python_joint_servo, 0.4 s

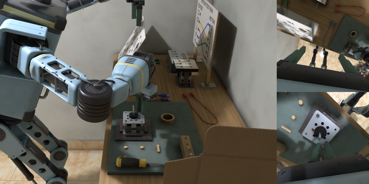R joints 97 55 -79 114 81 -91 -163, 451 -264 97, 0 1 -100, -65 76 0, 16. L joints 129 13 -71 80 -78 114 -108, 482 46 375, 0 0 -100, 0 -100 0, 110. Torso joints 437. Base. Camera 232 -1248 734, 18 86 -48, 98 -19 3
right.servo_j([1.698, 0.967, -1.373, 1.992, 1.415, -1.596, -2.846])
right.gripper.move(0.016)
left.servo_j([2.250, 0.234, -1.238, 1.404, -1.353, 1.995, -1.879])
left.gripper.move(0.110)
torso.move(0.437)
base.move(0.000, 0.000, 0.000)

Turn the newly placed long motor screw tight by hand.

right.servo_j([1.697, 0.971, -1.371, 1.995, 1.414, -1.595, -2.849])
right.gripper.move(0.000)
